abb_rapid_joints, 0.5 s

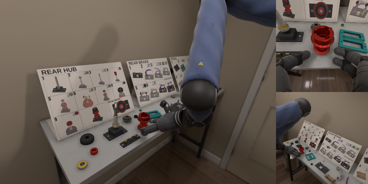R joints 114 32 -145 134 -78 -54 -46, 685 -362 34, 67 -36 -65, -47 -88 0, 60, tips 0 -42 168, 15 40 169, -15 40 169. Torso joints 675. Base. Camera 548 162 421, 34 -86 -38, -92 -39 7
MoveAbsJ [113.5,32.4,-145.4,134.0,-78.4,-53.9,-45.7], vmax, fine, tool0;
g_MoveTo 59.6;
Set_thumb [0.0,-42.1,167.6];
Set_index [15.2,40.0,168.7];
Set_middle [-15.2,40.0,169.0];
Set_torso [675.2];
Set_base [0.0,0.0,0.0];

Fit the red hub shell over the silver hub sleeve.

MoveAbsJ [112.9,35.1,-144.6,130.7,-74.7,-54.8,-53.2], vmax, fine, tool0;
g_MoveTo 59.9;
Set_thumb [0.0,-42.2,167.5];
Set_index [15.2,40.4,168.8];
Set_middle [-15.2,40.2,169.1];
